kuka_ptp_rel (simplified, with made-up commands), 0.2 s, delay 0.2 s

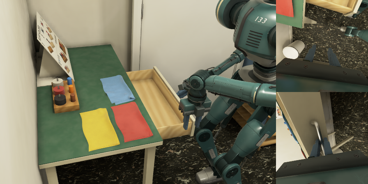R joints -43 7 -8 111 -53 -12 -32, 296 -214 696, 87 0 -50, -50 0 -87, 14. L joints 78 48 -92 103 -100 82 -34, 451 210 871, 0 0 -100, -100 0 0, 40. Torso joints 399. Base. Camera 936 942 1583, -27 -79 -55, -95 31 4

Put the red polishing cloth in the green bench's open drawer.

R: GRIP(33.8)
